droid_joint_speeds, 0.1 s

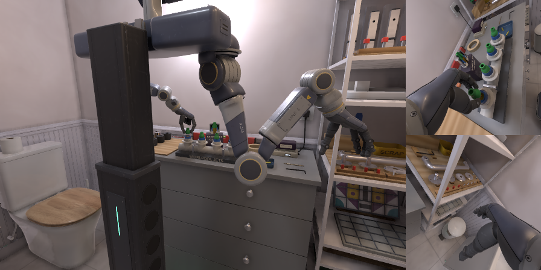R joints 103 29 -30 118 22 -105 1, 209 -565 188, 0 1 -100, 50 -87 -1, 96, tips 15 -12 123, 21 106 124, 4 106 125, -13 107 122, -28 104 102. L joints 60 91 -109 119 64 -38 28, 417 133 139, 0 0 -100, -74 67 0, 22, tips 15 -28 124, 24 -65 126, 6 -65 125, -10 -43 56, -22 -42 51. Torso joints 681. Base. Camera -524 -485 388, 85 47 -24, 48 -88 -1

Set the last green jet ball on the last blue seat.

[0.00, 0.00, 0.00, 0.00, 0.00, 0.00, 0.00, 0.00, 0.000, 0.000, 0.000, 0.000, 0.000, 0.000, 0.000, 0.000, 0.000, 0.000, 0.000, 0.000, 0.000, 0.000, 0.000, 0.01, 0.00, 0.00, 0.00, 0.01, 0.00, -0.01, 0.93, 0.000, 0.000, 0.000, 0.000, 0.000, 0.000, 0.000, 0.000, 0.000, 0.000, 0.000, 0.000, 0.000, 0.000, 0.000, 0.000, 0.000, 0.000, 0.00]
